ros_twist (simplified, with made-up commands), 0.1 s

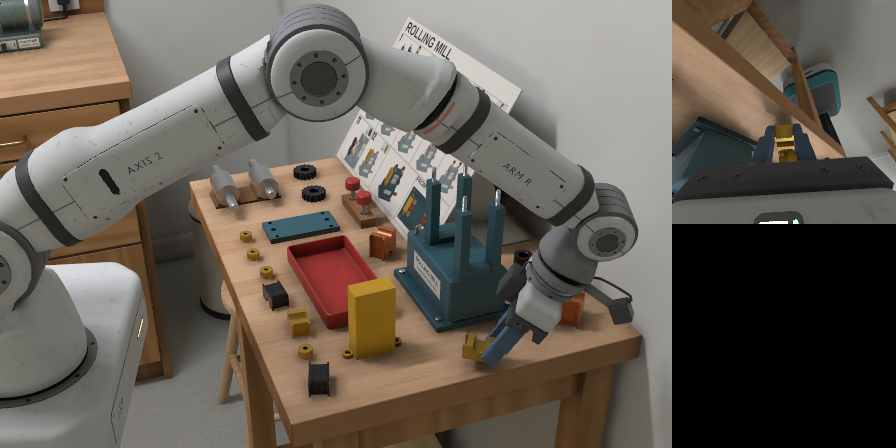R 632 42 885, -44 17 -88, -35 -94 0, 26. Base. Camera 396 -794 1551, 4 87 -49, 100 -6 -3

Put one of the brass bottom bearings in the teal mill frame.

twist: {linear: {x: 0.017, y: 0.026, z: 0.204}, angular: {x: -0.02, y: -0.05, z: 0.43}}
gripper: {position: 0.000}
cmd_vel: {linear: {x: 0.000, y: 0.000}, angular: {z: 0.00}}
